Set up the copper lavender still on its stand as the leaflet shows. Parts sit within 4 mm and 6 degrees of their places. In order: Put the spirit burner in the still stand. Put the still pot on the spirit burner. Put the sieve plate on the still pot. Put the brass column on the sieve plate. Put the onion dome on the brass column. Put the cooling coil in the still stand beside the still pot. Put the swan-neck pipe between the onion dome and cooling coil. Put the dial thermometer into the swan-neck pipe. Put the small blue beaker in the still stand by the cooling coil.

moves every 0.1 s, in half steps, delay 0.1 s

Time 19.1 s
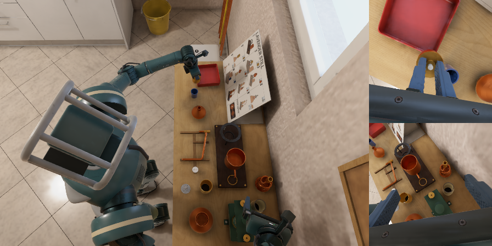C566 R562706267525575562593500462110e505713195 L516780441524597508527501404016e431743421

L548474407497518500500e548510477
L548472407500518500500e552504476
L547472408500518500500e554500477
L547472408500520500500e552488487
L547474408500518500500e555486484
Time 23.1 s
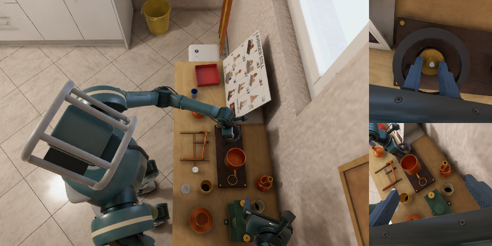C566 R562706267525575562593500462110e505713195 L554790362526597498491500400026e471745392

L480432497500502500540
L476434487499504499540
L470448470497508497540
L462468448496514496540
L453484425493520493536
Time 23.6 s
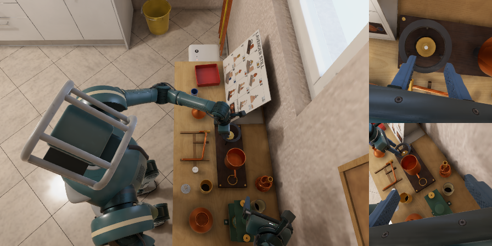C566 R561706267525575562593500462110e505713195 L548775358528596495487499401053e470744395

L446488412493524490500
L443488407492526489500
L442486402492528489500e484528482
L440488401492528489500e487528476
L440486401492528489500e489524475
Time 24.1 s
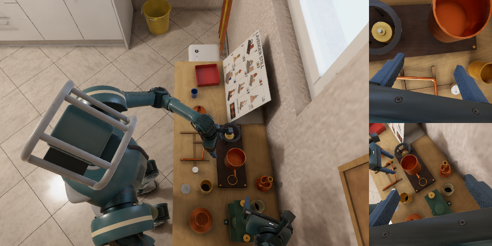C566 R561706267525575562593500462110e505713195 L533771334534592482465495407085e466750393

L443488404492528489500
L448492400492528489500
L453500397490530487500
L460504393489532486500
L469510393489534486500
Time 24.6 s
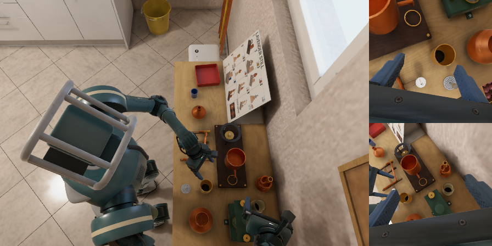C566 R562706267525575562593500462110e505713195 L519769308538586465442493419085e464755386

L479518394489534486500
L484524397489534486500
L487524397489534486500
L487522400490534484500
L489522404490534484500
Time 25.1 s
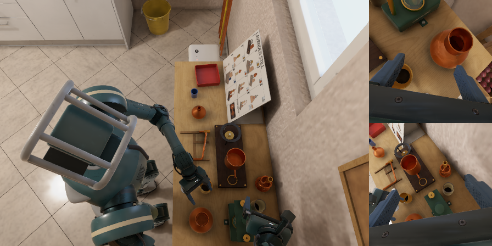C566 R561706267525575562593500462110e505713195 L514773280535577446419496441085e465758375

L490520419490528487500
L494514443492518492500
L496508467496512496500
L497504486
hold
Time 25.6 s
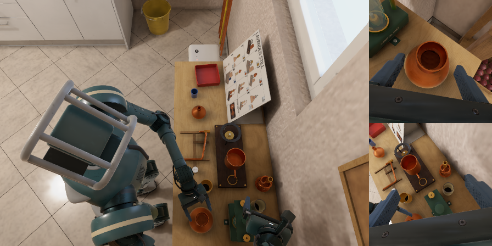C566 R561706267525575562593500462110e505713195 L512776264530570436409500458085e467758367

hold
L501500501
hold
L503502500
L504506493499500499500
L504510484
L506516480
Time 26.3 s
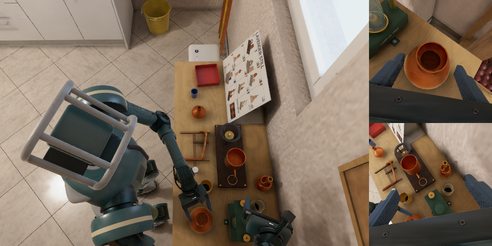C566 R561706267525575562593500462110e505713195 L512777264530570435409500458085e467758366

L507520479
L508522480
L507518484
L504510490
hold
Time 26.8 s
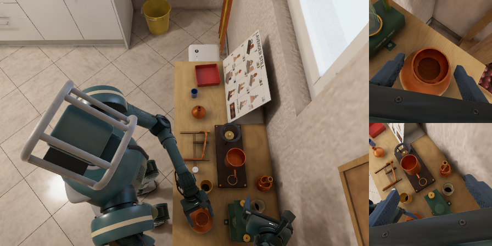C566 R562706267525575562593500462110e505713195 L514782259530570435409500458085e467759362

hold
L499498501500500500460
L499500501500500500460
L500500500500500500460
L500500500500500500460
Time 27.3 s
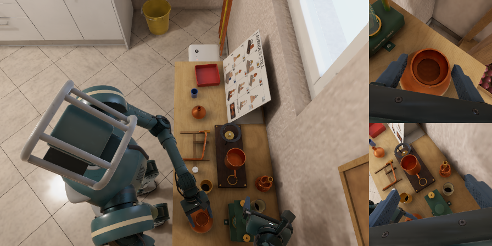C566 R561706267525575562593500462110e505713195 L514782258530570435409500458070e467759361

L500500500500500500460
L500500500500500500460
L500500500500500500490
L500500500500500500490
L500500500500500500490
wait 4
L500484500
L500464503
L504440510499496499500
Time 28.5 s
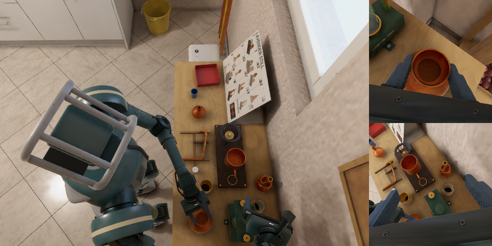C566 R562706267525575562593500462110e505713195 L514782258530570435409500458058e467758361

L510428524499492499500
L521428549499484499500e507492521
L531436571500476500500
L537440585500472500500
L538436589499470499500
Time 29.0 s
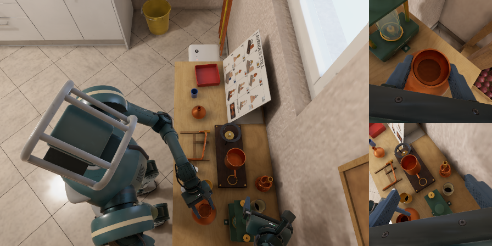C566 R562706267525575562593500462110e505713195 L518766268537570439414500448058e470756365

L540436590499470499500
L540434590500470500500
L540434590499470501500
L537436590499470499500
L537436590499470499500
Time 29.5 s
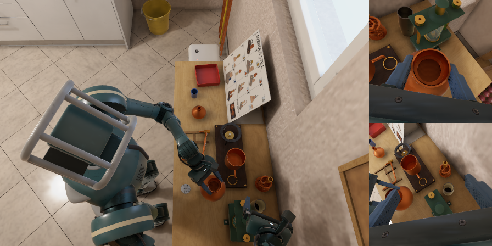C566 R562706267525575562593500462110e505713195 L528749292551570451431499428058e472752376

L538436592500470500500e513478527
L538436592500470500500
L537436593500470500500e518460541
L538438595499470499500e518448552
L537448596499470499500e510456549
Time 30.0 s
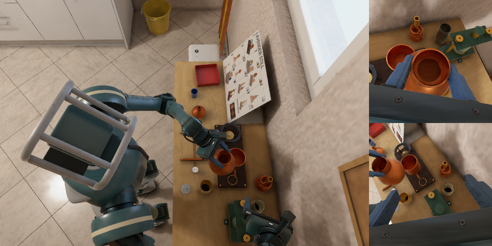C566 R562706267525575562593500462110e505713195 L537734316563570466453499412058e476744384

L538472600500474500500e494476545
L538500600500478500500
L537536593500484500500
L531562585500490500500
L527578575
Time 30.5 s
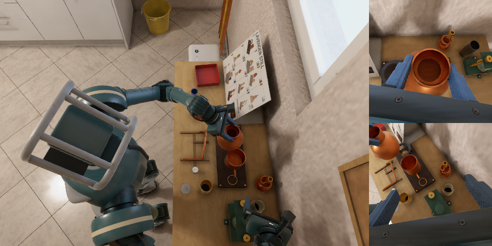C566 R562706267525575562593500462110e505713195 L547730341568570479472499404058e473739397

L523586565
L521586558
L520578554
L514560542
L509538528
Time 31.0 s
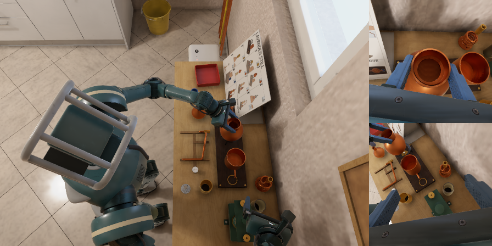C566 R562706267525575562593500462110e505713195 L554752358569570481474499403058e459746404

L504518513
hold
hold
hold
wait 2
L499496499
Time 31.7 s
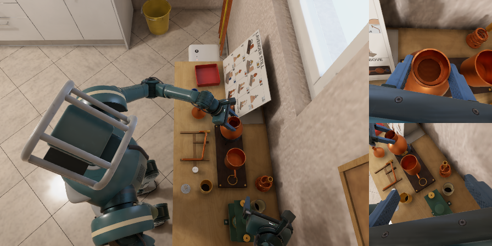C566 R562706267525575562593500462110e505713195 L555757361568570481474499403058e457747405

hold
hold
hold
L501510501
L504520501501500499500
L504528501
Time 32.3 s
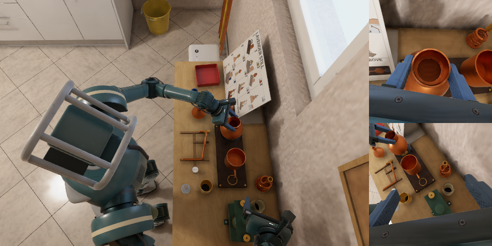C566 R562706267525575562593500462110e505713195 L555759361568570481474499403058e457748405

L503526500
L500524500
L500520500
L500510500
L499502499
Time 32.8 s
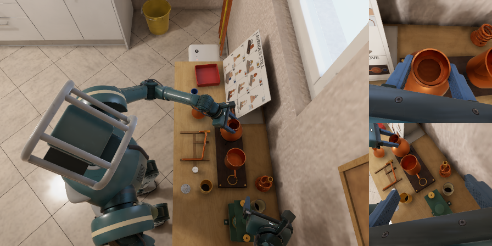C566 R562706267525575562593500462110e505713195 L556765361569570481474500403058e455750404

hold
hold
L500500500500500500513
hold
L500502500
hold
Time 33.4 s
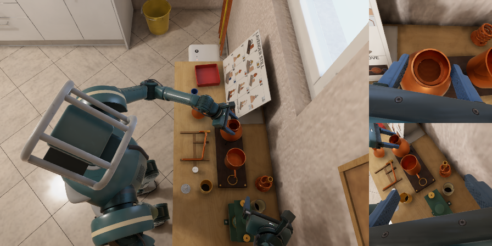C566 R561706267525575562593500462110e505713195 L556765361569570481474500403071e455750404

L493494501
L482480504
L467468504500502500471
L452462497500504500500
L443468480500510500500
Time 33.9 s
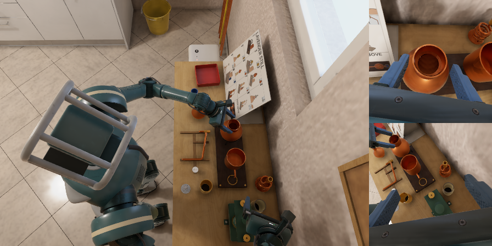C566 R562706267525575562593500462110e505713195 L551760362569570481473500404066e453749406

L442484453500520500500
L439504431500528500500
L432520415500534500500
L429530412500534500500
L429540412501534501500
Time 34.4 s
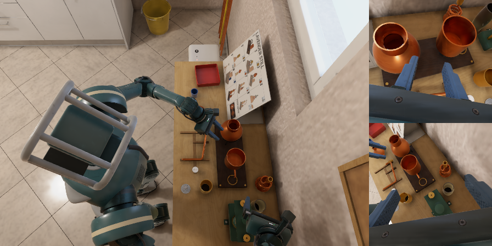C566 R562706267525575562593500462110e505713195 L535760346564570467453501412042e447750409

L431548414501534501500
L433554417499534501500
L432556418499532501500
L432556421500532500500
L431556419500532500500
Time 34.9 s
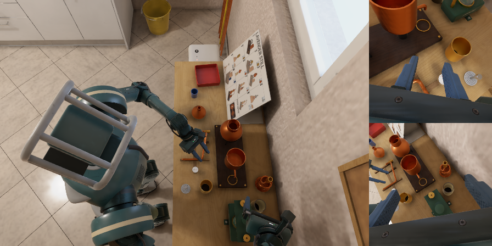C566 R561706267525575562593500462110e505713195 L517772324551570450429501429042e441756406

L432556421500532500500
L433554422500532500500
L436552425500530500500
L448544439501526501500
L458534455500520503500
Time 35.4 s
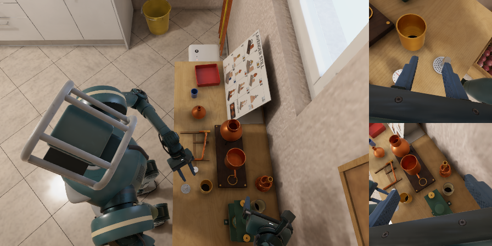C566 R561706267525575562593500462110e505713195 L500786304536570438413501451042e437762399

L475520475500510500500
L489508489500504500500
hold
hold
hold
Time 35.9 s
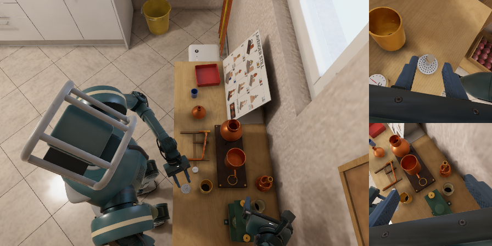C566 R562706267525575562593500462110e505713195 L495790299531570436409501458042e437763396

hold
hold
L501500501
hold
L501500501
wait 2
L501506493
L504512487499500501500
L507518482
L508520480
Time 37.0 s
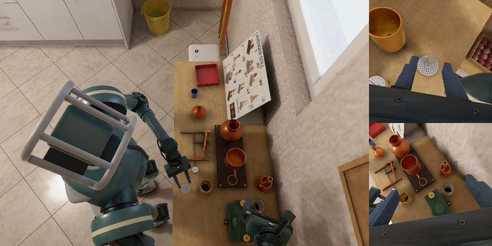C566 R561706267525575562593500462110e505713195 L496791298530570436409501458042e438764395

L508520480
L507516484
L503508492
hold
hold
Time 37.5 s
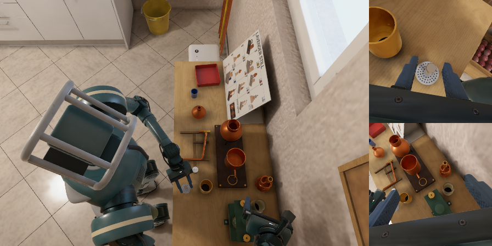C566 R562706267525575562593500462110e505713195 L498795294530570435409500458042e439765391

L500500500499500499460
L500502500499500499460
L500502500500500500460
hold
L500498500
hold
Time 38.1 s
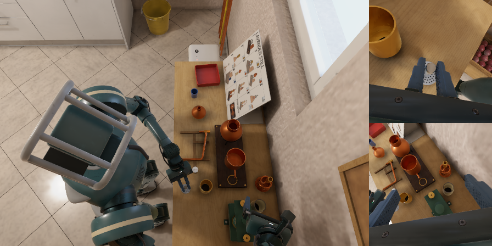C566 R561706267525575562593500462110e505713195 L498795294530570435409500458016e439765391

hold
hold
L500484500
L501466501
L508446508500496500500
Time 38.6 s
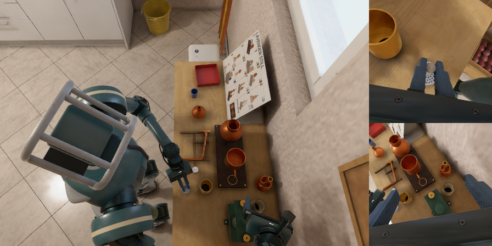C566 R562706267525575562593500462110e505713195 L498793294531570435409500458014e439765391

L518432518500490500500
L534432537500480500500
L550438552500472500500
L561438564500468500500
L564434569500466500500
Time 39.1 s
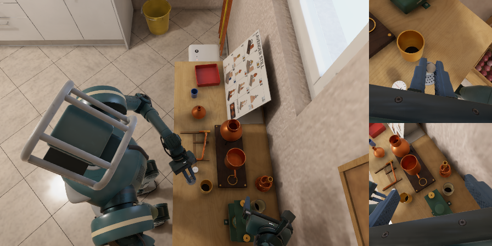C566 R561706267525575562593500462110e505713195 L506777303540570441417500444014e443763394

L565434571499464499500
L564434572499464499500
L562436571500464500500
L562434571500464500500
L562434571500464500500
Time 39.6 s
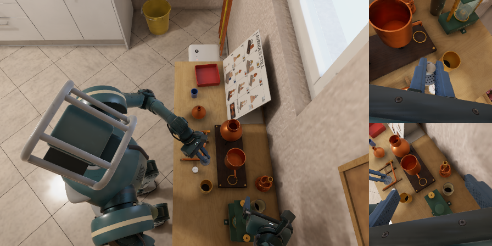C566 R561706267525575562593500462110e505713195 L522760322557570456439499421014e449759397

L562436573500464500500
L564440575500466500500
L567448578500468500500
L569464583500474500500
L569484583500480500500
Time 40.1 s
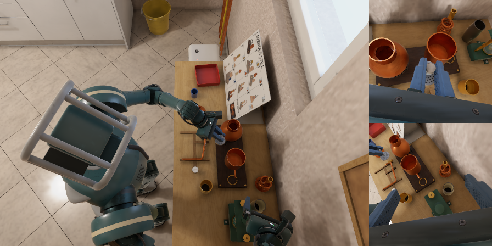C566 R561706267525575562593500462110e505713195 L539745342567570475466499406014e459752398

L568500582501486499500e506486511
L564510575501492499500
L548514557501496499500
L531512537
L514508517
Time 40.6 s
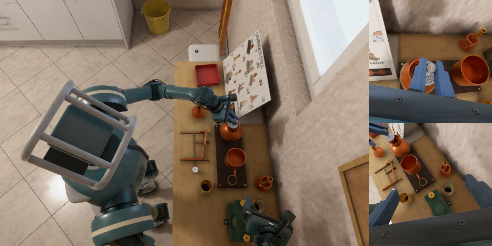C566 R562706267525575562593500462110e505713195 L555746360569570481474499403014e461747402

hold
L500500500
hold
L500502500
L500512500499500501500
L501524499
L501530499
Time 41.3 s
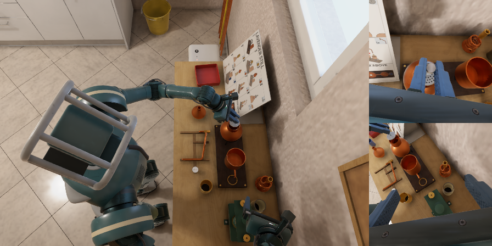C566 R561706267525575562593500462110e505713195 L556748362569570481474499403014e461747402

L500530500
L500528500501500501500
L501526501
L500524500
L500522500
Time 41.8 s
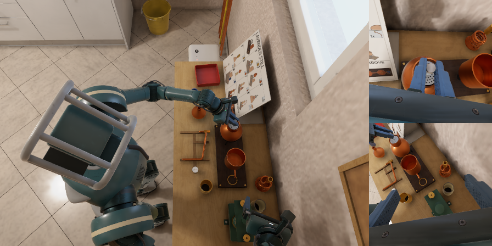C566 R561706267525575562593500462110e505713195 L556755361568571481474499403014e459749401

L500512500
hold
hold
L500500500500500500515
hold
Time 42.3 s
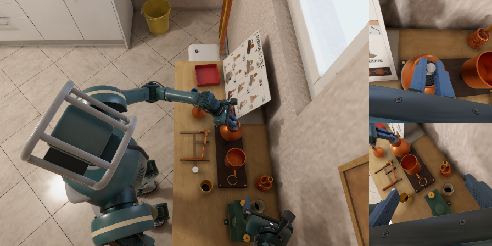C566 R562706267525575562593500462110e505713195 L556758361568571481474499403014e457750401

hold
hold
L497498500
L489490503
L479478504500500500540
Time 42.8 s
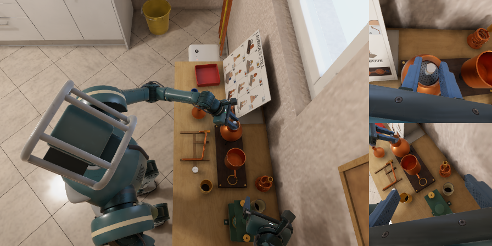C566 R562706267525575562593500462110e505713195 L556758362568571481474499403029e457750401

L466466503500500500540
L458462497500500500540
L458472480500500500540
L465490459500502500537
L465510434500508500500
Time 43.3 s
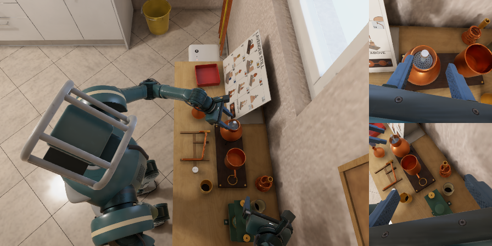C566 R561706267525575562593500462110e505713195 L546750359569570481474500403061e455750404

L460524418500512500500
L455536410500520500500
L455546412500526500500
L457556415500532500500
L459562417500534500500
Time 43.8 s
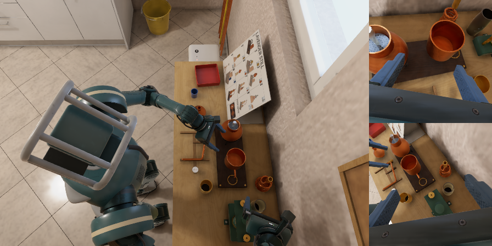C566 R561706267525575562593500462110e505713195 L536758338565570471459500409084e452755399

L457564418500536500500
L457562421500536500500
L457562421500534500500
L456562419500534500500
L457558424500534500500
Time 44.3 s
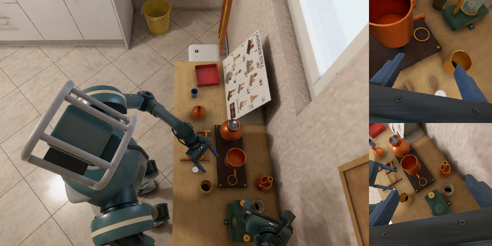C566 R561706267525575562593500462110e505713195 L525775317553570452433500426084e447760395

L463552432500530500500
L470542448500524500500
L480528466500516500500
L490514484
L497504494
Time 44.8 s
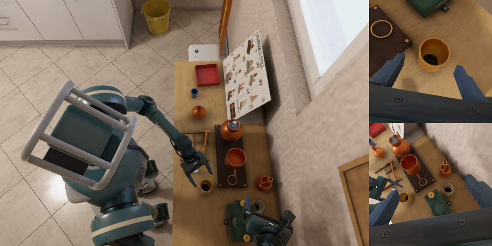C566 R561706267525575562593500462110e505713195 L517785303542570442419501442084e447763391

hold
hold
L507510490497502500500
L513522479
L518534470
L521538467
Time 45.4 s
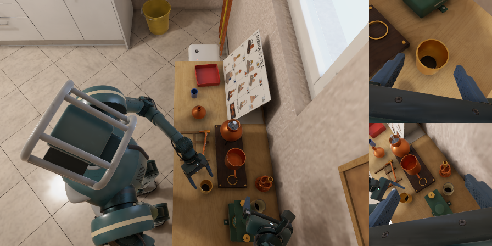C566 R561706267525575562593500462110e505713195 L518787300541569441418500443084e448763389

L520534472
L516526479
L508514489
hold
hold
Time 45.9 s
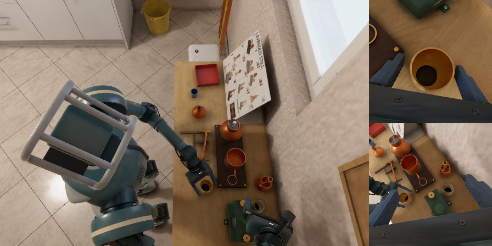C566 R562706267525575562593500462110e505713195 L523795294541569441418500443084e450765382

L500500500500500500460
L500500500500500500460
L500500500500500500460
L500500500500500500460
L500500500500500500460
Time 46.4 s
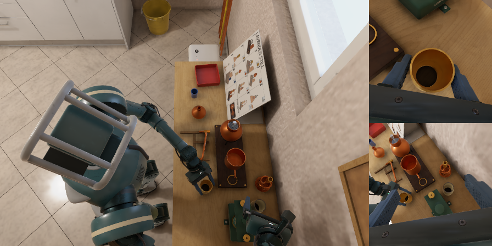C566 R561706267525575562593500462110e505713195 L523795294541569441418500443059e450765382

L500500500500500500460
L500500500500500500490
L500500500500500500490
L500500500500500500490
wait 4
L500484500
L501466501
L504442507500496500500
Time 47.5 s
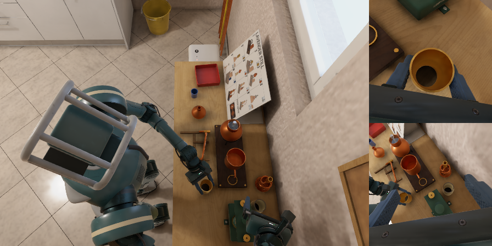C566 R562706267525575562593500462110e505713195 L523793294541569441418500443057e450765382

L507428518500492500500
L510422538500482500500
L516420558500474500500
L520418568500470500500
L521418569500470500500e506492514
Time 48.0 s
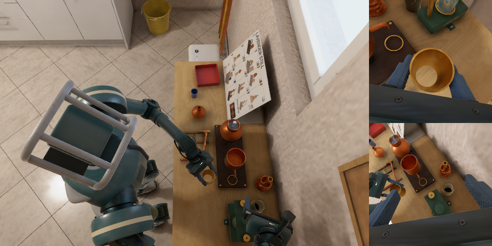C566 R561706267525575562593500462110e505713195 L525774303549569448427500431057e453762385

L521418572500468500500
L520418574500468500500
L520418574500468500500
L520418574500468500500
L523420574500468500500
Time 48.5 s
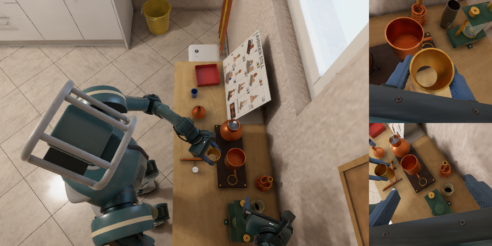C566 R562706267525575562593500462110e505713195 L530753323562569463449499414057e456759390

L527422578500470500500
L538436581500474500500
L551454585500478500500
L561478583500484500500
L568494582499488499500e504484518
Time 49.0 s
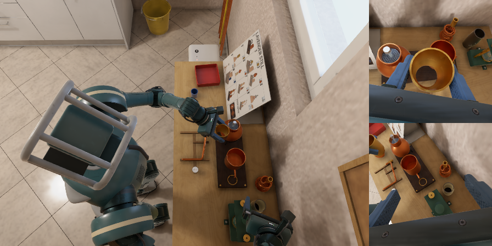C566 R562706267525575562593500462110e505713195 L540737343568570478471499404057e464750394

L569508575
L567514564
L552514547
L534510531
L516506516
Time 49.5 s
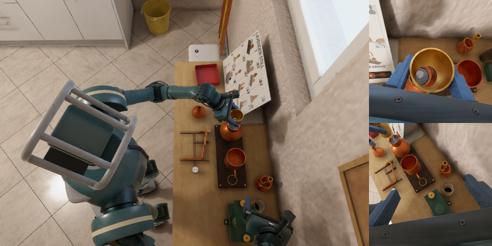C566 R562706267525575562593500462110e505713195 L556740360569570481474499403057e465747399

hold
L500500500
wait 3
L499500499
L499500496
hold
hold
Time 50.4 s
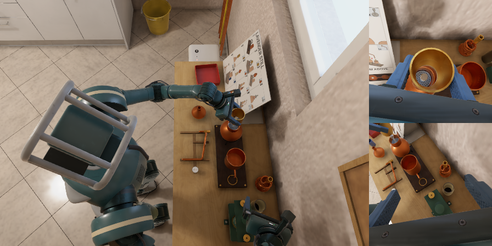C566 R562706267525575562593500462110e505714195 L557740361569569481474499403057e465746399

hold
L501512501
L503526503503500500500
L503540503
L501544501
L500546500
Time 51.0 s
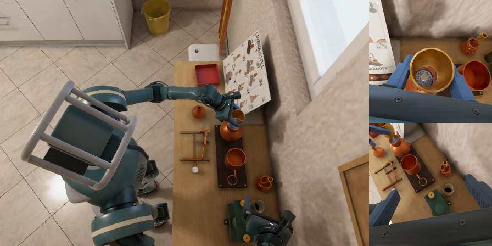C566 R562706267525575562593500462110e505714195 L558745361569570482474500403057e463748399

L499542501
L499534501
L500524500
L500512500
L500504500
